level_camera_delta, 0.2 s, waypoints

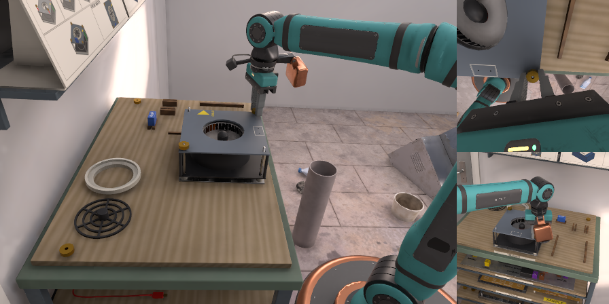R 112 436 871, 0 100 0, -31 0 95, 23. Camera 560, 4 56 83, 100 -7 0

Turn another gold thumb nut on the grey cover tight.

R500499499499578499495
